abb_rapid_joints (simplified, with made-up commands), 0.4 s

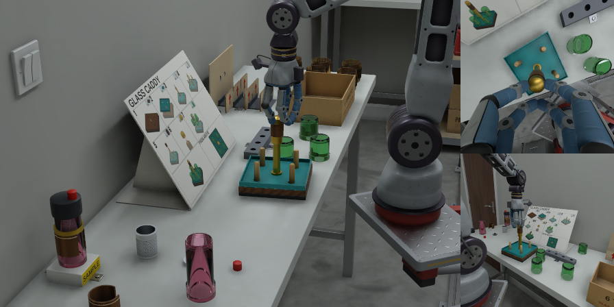R joints 27 -11 129 0 62 119, 590 -141 1003, 0 1 -100, -84 -55 -1, 21, tips 17 -19 146, 18 18 146, -18 5 146, -18 -5 146. Torso joints 291. Base. Camera 1241 1463 1672, -28 -87 -40, -95 31 -2
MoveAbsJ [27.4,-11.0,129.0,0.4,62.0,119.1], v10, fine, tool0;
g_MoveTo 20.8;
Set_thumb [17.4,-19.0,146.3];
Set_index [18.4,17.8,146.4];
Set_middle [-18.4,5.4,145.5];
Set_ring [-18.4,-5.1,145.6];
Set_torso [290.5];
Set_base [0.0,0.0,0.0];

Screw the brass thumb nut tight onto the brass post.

MoveAbsJ [27.2,-11.0,129.0,0.4,62.0,121.4], v10, fine, tool0;
g_MoveTo 4.6;
Set_thumb [18.6,8.1,132.6];
Set_index [19.4,-20.5,124.3];
Set_middle [-18.4,-28.9,120.2];
Set_ring [-18.4,29.3,120.4];
Set_base [0.1,0.1,0.0];
